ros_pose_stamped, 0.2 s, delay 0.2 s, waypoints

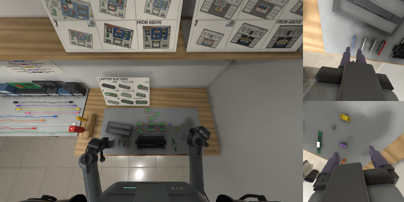R 258 -313 87, 0 0 -100, 72 -70 0, 94. L 188 323 94, 0 0 -100, 0 -100 0, 22. Base. Head 0 69. Camera 216 0 948, 36 0 -93, 0 -100 0
right_pose: {position: {x: 0.2585, y: -0.3132, z: 0.0873}, orientation: {x: -0.922, y: -0.388, z: 0.001, w: 0.001}}
right_gripper: {position: 0.0940}
left_pose: {position: {x: 0.1884, y: 0.3234, z: 0.0940}, orientation: {x: -1.000, y: -0.002, z: 0.001, w: 0.001}}
left_gripper: {position: 0.0222}
base: {forward: 0.0000, left: 0.0000, turn_left: 0.000}
head: {pan: 0.002, tilt: 1.200}

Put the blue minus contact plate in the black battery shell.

right_pose: {position: {x: 0.2577, y: -0.3134, z: 0.0885}, orientation: {x: -0.924, y: -0.381, z: 0.000, w: 0.002}}
left_pose: {position: {x: 0.1883, y: 0.3235, z: 0.0839}, orientation: {x: -1.000, y: 0.000, z: 0.000, w: 0.000}}
base: {forward: 0.0001, left: 0.0000, turn_left: 0.000}
head: {pan: 0.000, tilt: 1.200}
